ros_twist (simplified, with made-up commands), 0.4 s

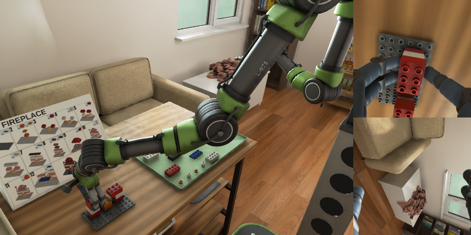R 539 -410 269, 83 -23 -50, 51 -4 86, 126, tips 0 -75 146, 12 74 147, -12 74 147. L 464 585 64, -5 -1 -100, 100 9 -5, 29, tips 0 22 144, 12 -23 146, -12 -24 146. Base. Camera -146 858 751, 58 -64 -50, -72 -69 4

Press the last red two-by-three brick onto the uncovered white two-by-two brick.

right_twist: {linear: {x: -0.001, y: 0.001, z: 0.001}, angular: {x: 0.00, y: 0.00, z: 0.00}}
right_gripper: {position: 0.126}
right_thumb: {thumb_x: 0.000, thumb_y: 0.000, thumb_z: 0.000}
right_index: {index_x: 0.000, index_y: 0.000, index_z: 0.000}
right_middle: {middle_x: 0.000, middle_y: 0.000, middle_z: 0.000}
left_twist: {linear: {x: -0.002, y: -0.023, z: 0.062}, angular: {x: -0.02, y: 0.02, z: -0.31}}
left_gripper: {position: 0.037}
left_thumb: {thumb_x: 0.000, thumb_y: 0.017, thumb_z: 0.003}
left_index: {index_x: 0.000, index_y: -0.013, index_z: 0.000}
left_middle: {middle_x: 0.000, middle_y: -0.011, middle_z: 0.000}
cmd_vel: {linear: {x: 0.000, y: 0.000}, angular: {z: 0.000}}
